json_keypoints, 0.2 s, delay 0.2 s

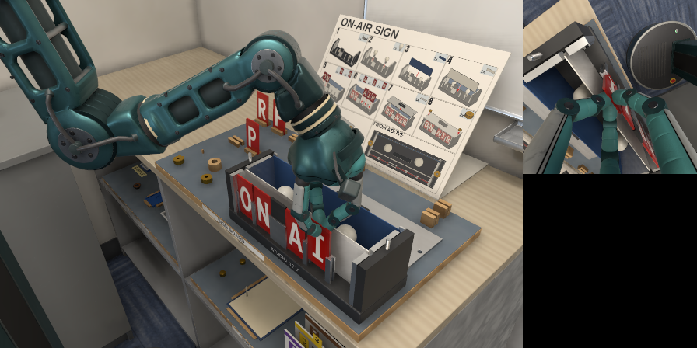R 420 -182 143, -4 -1 -100, -76 65 2, 0, tips 0 -6 152, 10 6 153, -6 3 151. Base. Camera 201 -598 555, 25 78 -57, 94 -34 -6
{"arm": {"points": [424.1, -180.2, 262.6, 427.5, -188.3, 142.5, 412.3, -175.3, 142.9], "thumb": [0.0, -6.0, 151.7], "index": [9.9, 5.7, 153.0], "middle": [-5.8, 3.4, 151.5]}, "base": [0.0, 0.0, 0.000]}

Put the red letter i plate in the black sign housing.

{"arm": {"points": [423.4, -180.1, 251.6, 435.1, -195.3, 131.3, 404.0, -168.4, 132.0], "thumb": [0.0, 14.5, 138.9], "index": [-18.3, -10.8, 132.0], "middle": [18.4, -10.2, 132.2]}, "base": [0.1, 0.0, 0.000]}
